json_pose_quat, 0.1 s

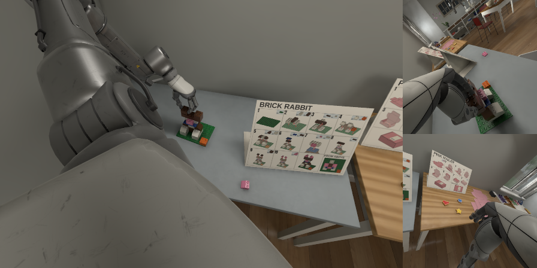R 588 -381 355, 0 0 -100, 100 -2 0, 104, tips 9 -10 133, 25 112 135, 7 113 135, -11 113 131. L 361 566 154, -1 -1 -100, -52 85 0, 25, tips 15 -30 134, 26 -71 135, 6 -71 135, -11 -47 60. Base. Head 55 55. Camera 95 60 768, 33 47 -82, 82 -57 0
{"right": {"position": [0.588, -0.381, 0.355], "rotation": [0.000, 0.714, 0.700, -0.001], "gripper": 0.104, "thumb": [0.009, -0.010, 0.133], "index": [0.025, 0.112, 0.135], "middle": [0.007, 0.113, 0.135], "ring": [-0.011, 0.113, 0.131]}, "left": {"position": [0.361, 0.566, 0.154], "rotation": [0.004, 0.269, -0.963, 0.003], "gripper": 0.025, "thumb": [0.015, -0.030, 0.134], "index": [0.026, -0.071, 0.135], "middle": [0.006, -0.071, 0.135], "ring": [-0.011, -0.047, 0.060]}, "base": [0.000, 0.000, 0.000], "head": [0.959, 0.961]}

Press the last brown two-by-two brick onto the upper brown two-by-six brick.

{"right": {"position": [0.589, -0.381, 0.355], "rotation": [-0.001, 0.714, 0.700, 0.000]}, "left": {"position": [0.359, 0.566, 0.153], "gripper": 0.010, "thumb": [0.018, -0.071, 0.115], "index": [0.022, -0.048, 0.127], "middle": [0.006, -0.049, 0.125]}}
